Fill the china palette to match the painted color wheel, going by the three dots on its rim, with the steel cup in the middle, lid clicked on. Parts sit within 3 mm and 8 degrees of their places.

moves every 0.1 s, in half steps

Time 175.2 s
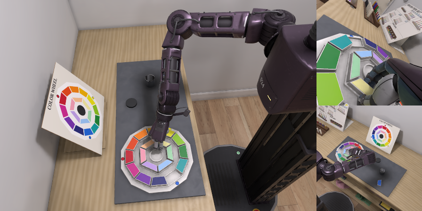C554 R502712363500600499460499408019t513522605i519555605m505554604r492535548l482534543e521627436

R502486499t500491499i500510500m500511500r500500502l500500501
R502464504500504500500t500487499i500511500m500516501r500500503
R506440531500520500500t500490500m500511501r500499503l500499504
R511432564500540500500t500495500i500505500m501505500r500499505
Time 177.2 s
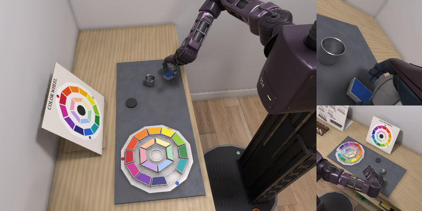C554 R513708458500600500441500581045t512510604i519568605m506568605r492533555l482533550e564627482

hold
hold
R502518499500500500500
R502534499
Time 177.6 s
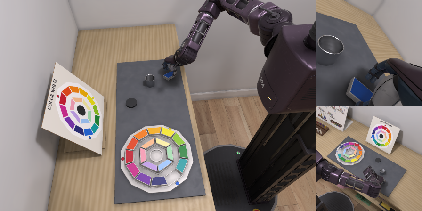C554 R513710458500600500442500581045t512510604i519568605m506568605r492533555l482533550e564628481

R502532499
hold
hold
hold
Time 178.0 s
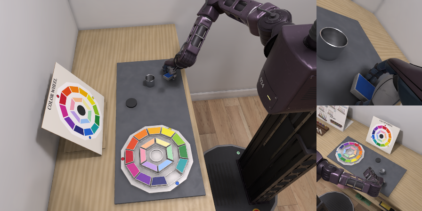C554 R514714458500600500442500581045t512510604i519568605m506568605r492533555l482533550e563630481

Rt500507500i500494500m500494500
Rt500513500i500488500m500488500
hold
Rt500502500i501500500m500499500
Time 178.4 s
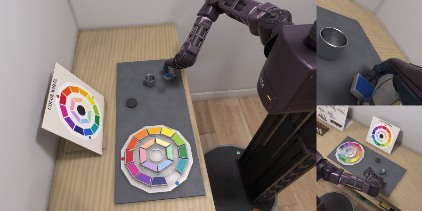C554 R514714458500600500442500581029t512518604i520559605m506560605r492533555l482533550e563630481

Rt501505499i500499500m499499499r500500499l500500499
Rt501511497i500497499m499497498r500500497l500500498
Rt501512497i499494499m500495498l501500498
R500498500t501512497i499493498m500493498l501500498
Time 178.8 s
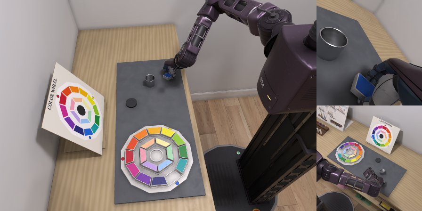C554 R514714458500600500442500581028t513520604i520560605m505560605r492533553l482533548e563630481

R500492500t501511498r500500498l501501498
R499470498r500500498
R501446497r500500498l500500498
R501430497t501512497i500494499r500500498l500500498
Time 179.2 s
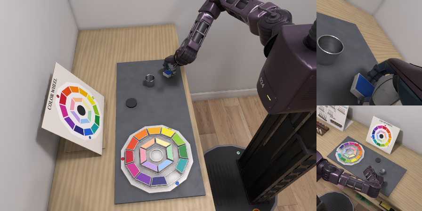C554 R513707459500600500442500581027t513519604i520559605m505559605r492533551l482533546e564627482

R501432493499498498500
R499466470492480493500r500501498l500500498
R497500439485458487500
R494512405486434485500
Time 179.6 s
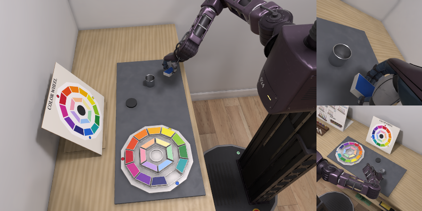C554 R513701453504600496432506573027t513520604i520559605m505559605r492534549l482533544e567624483

R494506381489418487500e464502486
R495498365492408488500t500512497r499501499l500501499e452506479
R496496362495406489500e442506472
R498496361497406488500
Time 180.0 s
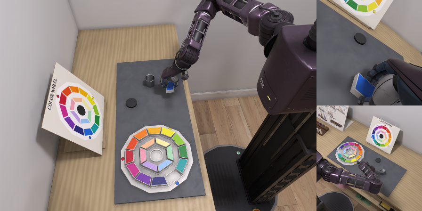C554 R513702429516599496404516524027t512520604i520559605m505559605r491535548l482534543e558626479

R496496362498406487500
R496496362500408487500i499494499r500501499l500501500
R497496360503406488500
R498496361504408489500e403492409
